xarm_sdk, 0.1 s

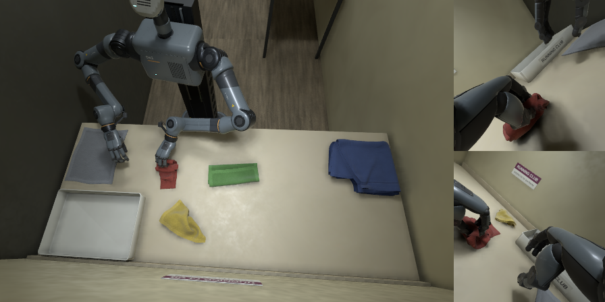R 515 -156 110, 31 21 -93, 80 48 37, 49, tips 16 14 123, 27 80 125, 6 80 125, -16 80 121. L 484 16 33, 32 -7 -95, -93 18 -33, 3, tips 19 -43 120, 25 -63 125, 6 -63 125, -13 -54 120. Base. Camera 816 482 1196, -37 -12 -92, -23 97 -4
right.set_servo_cartesian([515.0, -156.0, 109.8, 158.0, -0.9, 121.3])
right.set_gripper_position(437)
right.move_thumb(16.2, 14.0, 123.4)
right.move_index(26.5, 79.6, 124.8)
right.move_middle(5.6, 80.1, 124.6)
right.move_ring(-15.5, 80.0, 121.2)
left.set_servo_cartesian([484.3, 16.0, 33.0, -160.9, -0.5, -101.4])
left.set_gripper_position(29)
left.move_thumb(19.0, -43.1, 120.5)
left.move_index(25.0, -63.3, 125.1)
left.move_middle(5.6, -62.5, 125.1)
left.move_ring(-13.2, -54.1, 119.7)
base.move(0.0, 0.0, 0.0)

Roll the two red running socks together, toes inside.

right.set_gripper_position(440)
right.move_thumb(16.3, 14.4, 123.4)
right.move_index(26.4, 79.3, 124.8)
right.move_middle(5.6, 79.8, 124.5)
right.move_ring(-15.4, 80.0, 121.2)
left.set_servo_cartesian([489.2, 16.6, 41.5, -168.8, -0.3, -100.1])
left.set_gripper_position(0)
left.move_thumb(21.9, -68.6, 107.1)
left.move_index(23.0, -40.7, 115.9)
left.move_middle(5.6, -49.6, 119.2)
left.move_ring(-12.7, -52.3, 119.2)
